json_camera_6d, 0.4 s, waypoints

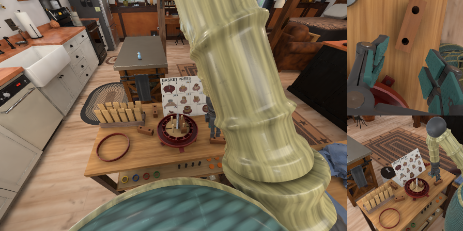R 236 86 718, 20 68 70, -4 72 -69, 58. Base. Camera 705, 0 -69 -72
{"arm": {"position": [0.236, 0.086, 0.718], "rotation": [0.979, -0.107, -0.172, -0.042, 0.721, -0.691], "gripper": 0.058}, "base": [0.000, 0.000, 0.000]}

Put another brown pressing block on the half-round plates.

{"arm": {"position": [0.249, 0.118, 0.752], "rotation": [0.976, -0.094, -0.199, -0.071, 0.721, -0.690], "gripper": 0.058}, "base": [0.000, 0.000, 0.000]}
